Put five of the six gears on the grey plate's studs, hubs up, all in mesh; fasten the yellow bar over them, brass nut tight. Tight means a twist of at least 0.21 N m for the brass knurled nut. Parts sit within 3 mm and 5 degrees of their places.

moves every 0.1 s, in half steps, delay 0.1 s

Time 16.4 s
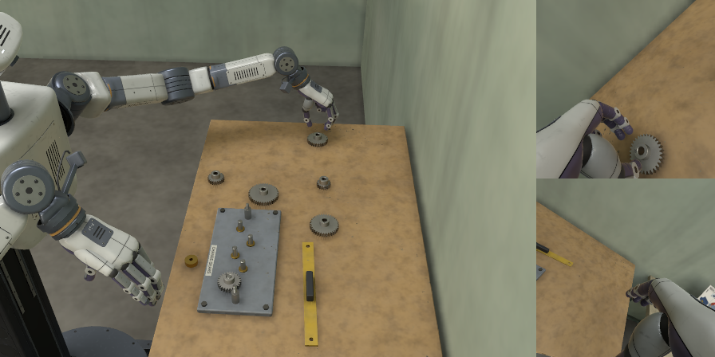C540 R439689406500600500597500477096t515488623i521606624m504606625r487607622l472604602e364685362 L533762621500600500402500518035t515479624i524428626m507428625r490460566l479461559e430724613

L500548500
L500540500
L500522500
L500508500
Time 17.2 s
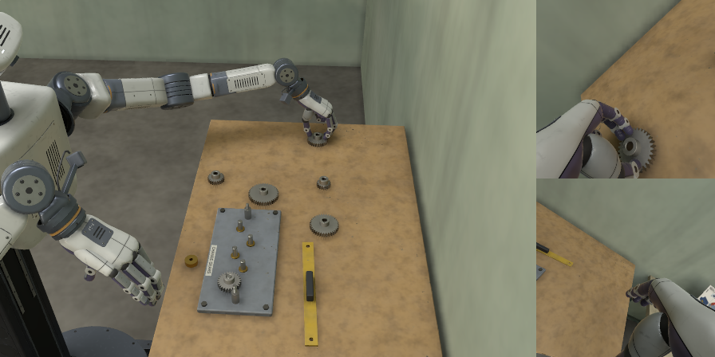C540 R439689406500600500597500477096t515488623i521606624m504606625r487607622l472604602e364685362 L533771621500600500402500518031t515477624i524430626m507430625r490460566l479461559e430727612

Lt500496500i500506500m500505500
Lt500496500i500505500m500505500
Lt500496500i500506500m500505500
Lt500501500i500501500m500505500
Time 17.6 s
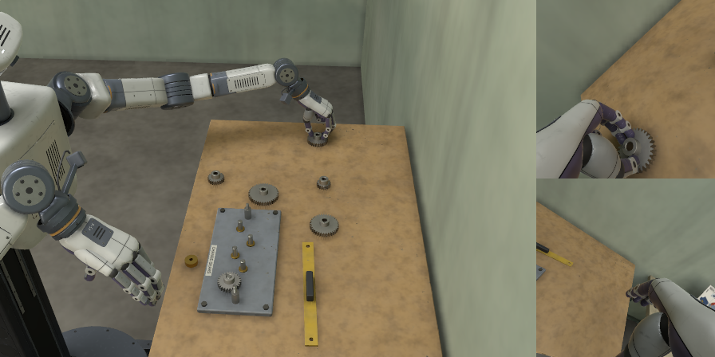C540 R439689406500600500597500477096t515488623i521606624m504606625r487607622l472604602e364685362 L533771621500600500402500518021t515472625i524436626m507437625r490460566l479461559e430727612

Lt500501500m500505500
Lt501494499i499504499m500502499
Lt501485497i499508498m499503498r500500498l500499498
Lt501486496i499507498r500500497l501500497
Lt501485496i499508498m500504498l501499497
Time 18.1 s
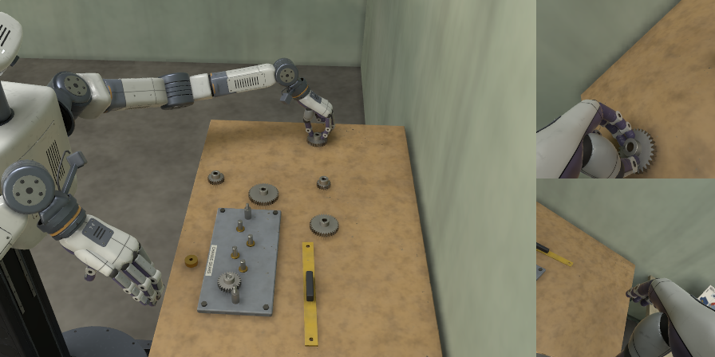C540 R439689406500600500597500477096t515488623i521606624m504606625r487607622l472604602e364685362 L533771621500600500402500518018t515472625i524437626m506439625r490460566l479461559e430727612

Li499509497m500504498r500500497l501499497
Lr500500497
Ll500500498
Lt502486496r500500497l500500498
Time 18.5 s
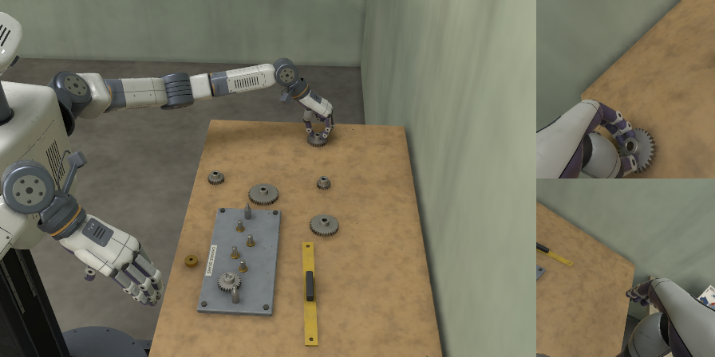C540 R439689406500600500597500477096t515488623i521606624m504606625r487607622l472604602e364685362 L533771621500600500402500518017t515470624i524437626m506440624r490460562l479460555e429727612

L496498486
L487494463r500499497l500499498
L476490439e465508527
L467484418t503485496i498510497l500499498
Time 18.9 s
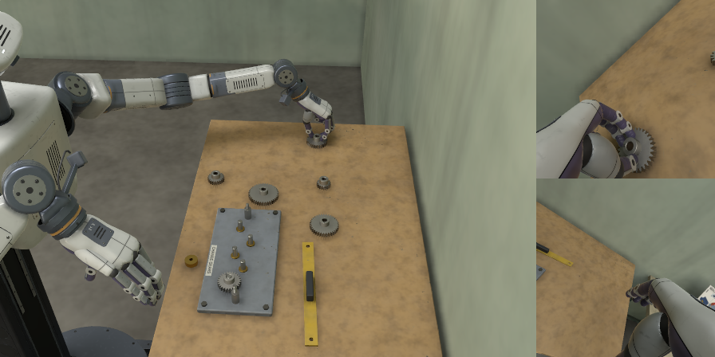C540 R439689406500600500597500477096t515488623i521606624m504606625r487607622l472604602e364685362 L532771618500600500402500518016t514470624i525437626m506440624r490460559l479460553e428728613

L461482404t503483495i498511497m500505498r499499498
L461480398t503481494i497512496m500506498l500499499
L460480396i497513496
L460480396r500498499
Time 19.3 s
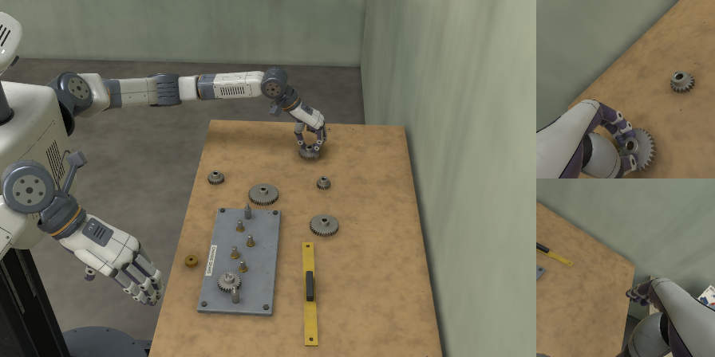C540 R439689406500600500597500477096t515488623i521606624m504606625r487607622l472604602e364685362 L524768600500600501402500518016t514469624i525437626m506440624r490458556l478459551e420730618

L458482395
L460482396
L460482396
L461482398
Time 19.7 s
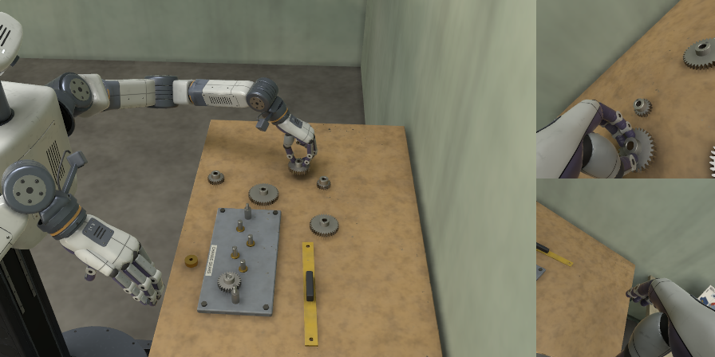C540 R439689406500600500597500477096t515488623i521606624m504606625r487607622l472604602e364685362 L516765579500600500402500518016t514469624i524437626m506440625r490457556l478458551e419732618

L461482398
L460482396
L460482394
L460484396
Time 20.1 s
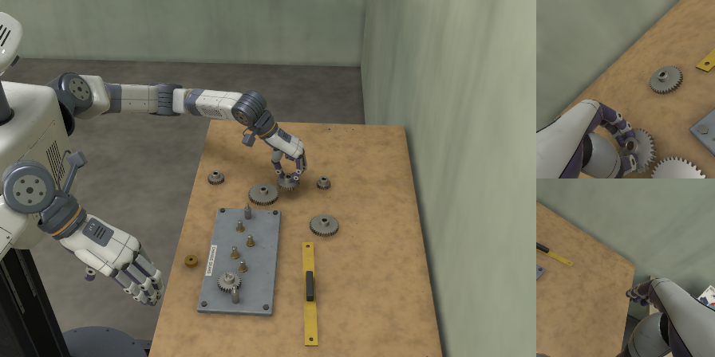C540 R439689406500600500597500477096t515488623i521606624m504606625r487607622l472604602e364685362 L508762558500600500402500518016t514469624i524437626m506440625r490457556l478458551e422736613

L460482396
L460482396
L460482396
L458484397
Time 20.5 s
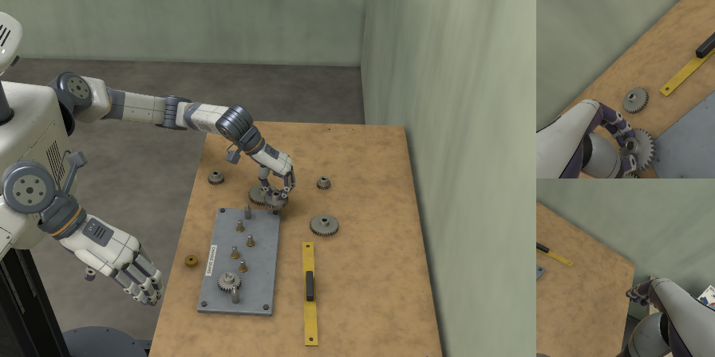C540 R439689406500600500597500477096t515488623i521606624m504606625r487607622l472604602e364685362 L500758537500600500402500518016t514469624i524437626m506440625r490457556l478458551e429741603

L458484397t504481494i498514495e539512428
L460482396e539508424
L460482396
L460482396
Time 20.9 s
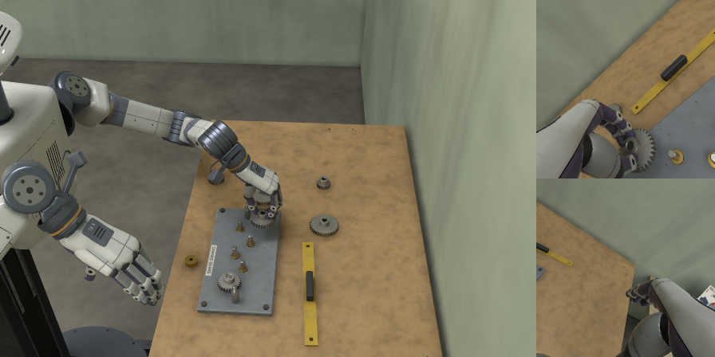C540 R439689406500600500597500477096t515488623i521606624m504606625r487607622l472604602e364685362 L491755516500600500402500518015t515469624i525437626m506441625r490457556l478458551e436744588

L461488398
L463498402
L470514421
L479530450
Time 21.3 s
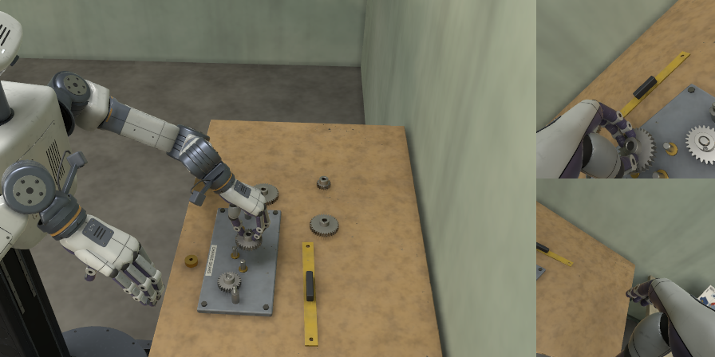C540 R439689406500600500597500477096t515488623i521606624m504606625r487607622l472604602e364685362 L483753495500600500402500518015t515469624i525437626m506441625r490457556l478458551e442746570

L489532477
hold
hold
hold
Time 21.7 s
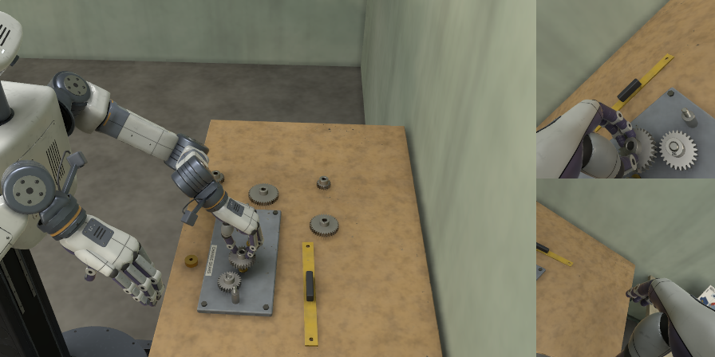C540 R439689406500600500597500477096t515488623i521606624m504606625r487607622l472604602e364685362 L481759488500600500402500518015t515469624i525437626m506441625r490457556l478458551e441748565

hold
L500502502500494500500
L500506502500490500500
L500510502500492500500
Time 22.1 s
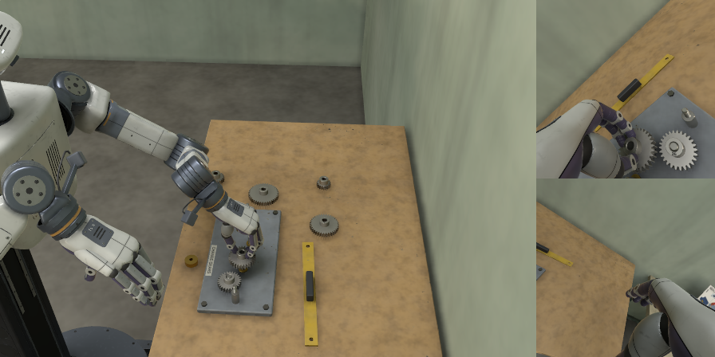C540 R439689406500600500597500477096t515488623i521606624m504606625r487607622l472604602e364685362 L481759488500600500401500517015t515469624i525437626m506441625r490457556l478458551e441748565

L500512502500496500500
L500516502500498500500
L500518500t504481493m500504498
L500520500
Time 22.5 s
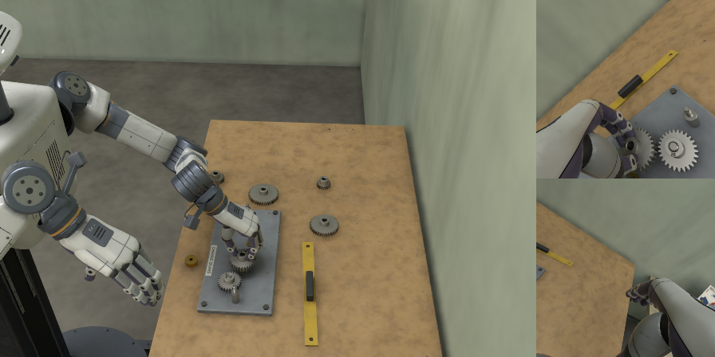C540 R439689406500600500597500477096t515488623i521606624m504606625r487607622l472604602e364685362 L481762489500600500401500513015t515469624i525437626m506441625r490457556l478458551e439750565

L500520500e497504508
L498518500i496515495
L498516500
L500512500
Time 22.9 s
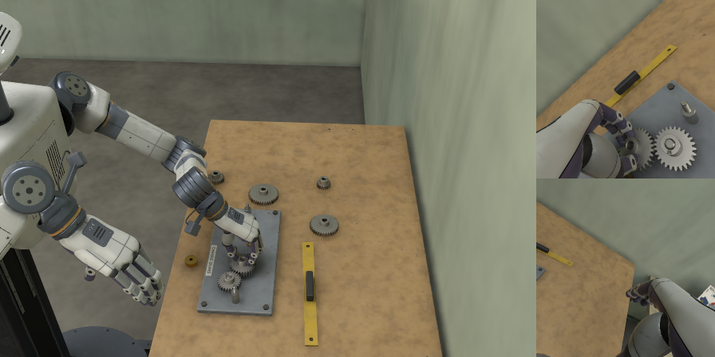C540 R439689406500600500597500477096t515488623i521606624m504606625r487607622l472604602e364685362 L481766489500600500401500513016t515469624i524437626m506441624r490457556l478458551e438751567

hold
hold
hold
L500502500t503486496i499511496m500503499
Lt501495499i500504499m500501500
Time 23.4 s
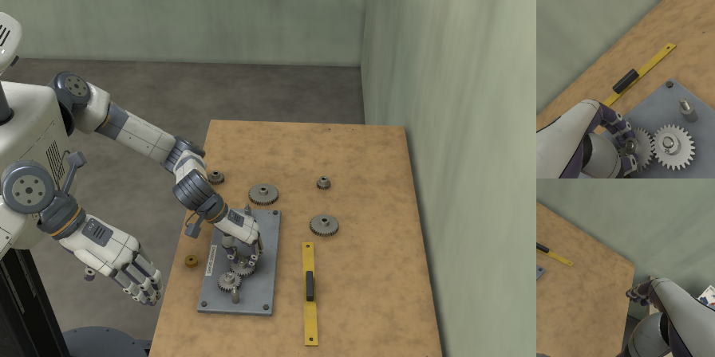C540 R439689406500600500597500477096t515488623i521606624m504606625r487607622l472604602e364685362 L481767489500600500401500513016t515469624i523437626m506441624r490457556l478458551e438751567

Lt500501500i500499500m500499500
Lt500503500i499497500m500496500
Lt500505500i499495500m500494500
Lt500505500i500494500m500492501r500502504l501502502
